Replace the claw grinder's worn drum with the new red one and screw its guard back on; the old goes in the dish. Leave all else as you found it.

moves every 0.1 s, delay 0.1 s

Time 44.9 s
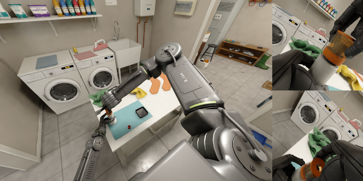C544 R458628340501600499432502574031t513516604i520560605m505560605r492533549l482534544e537546339 L460649342568523570572501430025t513481604i520445605m506441604r491463546l482465543e448632221 E467543

R500500499500451502500r499501499l500501499e518500500
R500500499500458502500e503492499 Lt499487497m499504499
R500500500500461501500e497493499
R499499501500463501500
R498499501500463501500r500501499
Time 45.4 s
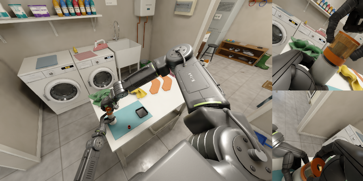C544 R459628340501600500400501510031t512516604i520560605m505560605r491535548l482535543e545545339 L460649342568524570572501430025t513481604i520445605m505441605r491463546l482465543e448632221 E467543

R499499500500460501500
R500499499499452501500
R501499498499444501500e482538500
R500499497499438501500
R499498497499439501500
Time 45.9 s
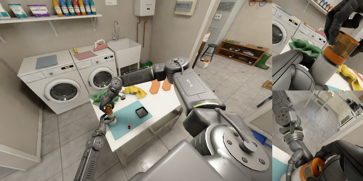C544 R458628340501600501414502449031t512516604i520560605m505560605r491536547l482535542e544559340 L460649342568524570572501430025t513481604i520445605m505441605r491463546l482465543e447632221 E467543

R499495497499456501500
R500491498e480500498
R500484498500491500500e491490500
R501477499e498487501
R500474499
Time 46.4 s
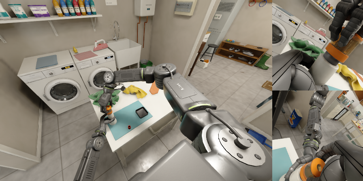C544 R459627340500600500454499411031t512516604i520559605m505560605r491536547l482535542e534564339 L461650342568523570572501430025t513481604i520445605m505441605r491463546l482465543e448632221 E467543

R500475499
R500482499
hold
hold
R500499498
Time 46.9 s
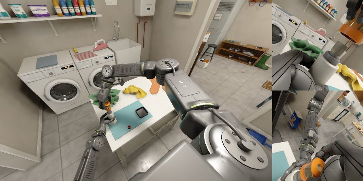C544 R458617340500600500455500411031t512516604i520559605m505560605r491536547l482535542e535559339 L460649342568523570572501430025t513481604i520445605m505441605r491463547l482465543e448632221 E467543

hold
hold
R511500509506502505500
R523502519512505510500
R534510530515509513500e552498501
R539520534514511513500
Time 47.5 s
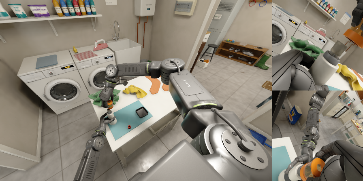C544 R463618344494599508452504412031t512516604i520559605m505560605r491536547l482535542e541559340 L461649342568523570571501430025t513481604i520445605m505441605r491463547l482465543e448632221 E467543

R536535532507512508500
R528547527499512502500
R519557520492512496500
R512562515488511492500e478533498
R508561510487509491500e469533497
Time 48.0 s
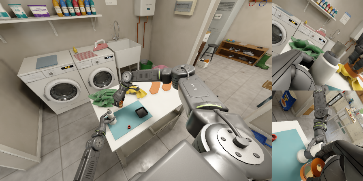C544 R475635357490599512437503422031t512516604i520559605m505560605r491536547l482535542e554565339 L460649342568524570572501430025t513481604i520445605m505441605r491463547l482465543e447632221 E467543

R506556506489508491500
R504547503493505494500
R502538500
R500527499499501499500
R499517499
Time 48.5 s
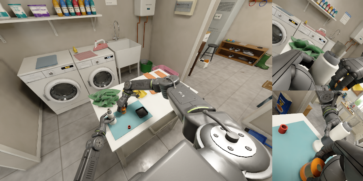C544 R477655359499600500431500428031t512516604i520559605m505560605r491536547l482535542e543578337 L460649342568524570572501430025t513481604i520445605m505441605r491463546l482465543e448632221 E467543

R499508499
hold
R500501498
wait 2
Rt501506499i499497499m500497499 Lt499479494i499510497m500509497r500501501
Rt501500500i500500501m500499500 Lt501471490i498514495m500513495
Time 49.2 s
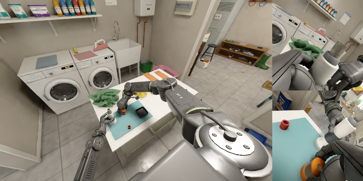C544 R477660359500600500431500428031t512516604i520559605m505560605r491536547l482535542e541581336 L460649342568523570572501430025t513481604i520445605m505441605r491463547l482465543e447632221 E467543

Rt500499500i500501500m500501500
Rt500499500i500502500m500502500 Lt501469488i498516494m499514494
R500500499t500498500i500502500m500503500
Rt500497500i500503500m500503500
Rt500495500i500507500m500507500r500500502l500499503
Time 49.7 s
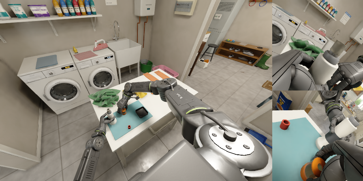C544 R477660359500600500431500428035t512514604i520562605m505562605r491536547l482535542e541582336 L460649342568524570572501430023t513480604i520446605m505442605r491464547l482465543e448632221 E467543

Rt500497500r500499503
Rr500499506l501498505
Rr500499505l500499502
R500492499r500500503l500500501
R500479499r500500502l500500501
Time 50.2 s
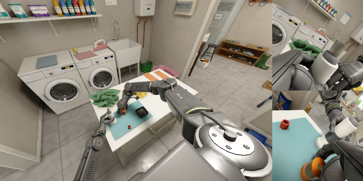C544 R477660359500600500431500428046t512510604i520568605m505569605r492534552l482533547e541582336 L460649342568524570572501430023t513480604i520446605m505442605r491464547l482465543e448632221 E467543

R499464497503499502500r500500502e515476508
R498453494506498504500
R496444491510497507500l500500501
R494437488514496510500l500500501
R489434484514495511500l500500501e532464501
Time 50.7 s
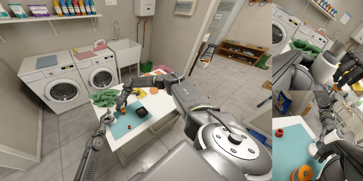C544 R476646358496600506432502427046t512510604i520568605m505569605r492534555l482533548e549572338 L460649342568524570572501430023t513480604i520446605m505442605r491464547l482465543e448632221 E467543

R483435479512494509500l501500501
R474446472504493502500
R463463464492493493500
R460486462485494487500l500500501e447495504
R465507467484495487500e443505502
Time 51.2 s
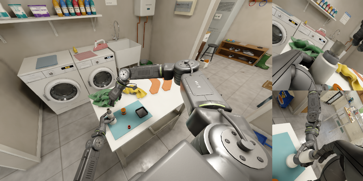C544 R469623351486597518437506422046t512510604i520568605m505569605r492534555l482533549e553559339 L460649342568524570571501430023t513480604i520446605m505442605r491464547l482465543e447632221 E467543

R476520477488497490500e456513499 Lt500470488
R488525487e474517498
R496521494e488514498
R499513498499500500500
hold
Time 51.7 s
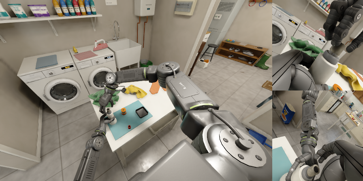C544 R459628340500600500442500418046t512510604i520568605m505569605r492534555l482533550e537563339 L460649342568524570572501430023t514479604i520446605m505442605r491464547l482465543e448632221 E467543

hold
hold
hold
R500500499t500505500i500495500m500495500
R499500499
Rt500505500i500495500m500495500
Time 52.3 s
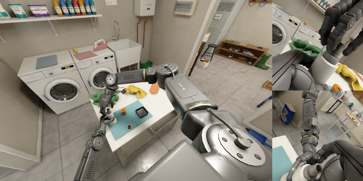C544 R458630340500600500442500418044t512511604i520567605m505568605r492534555l482533550e537564339 L460649342568524570572501430023t514479604i520446605m505442605r491464547l482465543e448632221 E467543

Rt500504500i500495500m500495500
Rt500504500i500495500m500495500
Rt500504500i500495500m500495500 Lt499470488m499515494
Rt500504500i500495500m500495500
Rt500504500i500495500m500495500
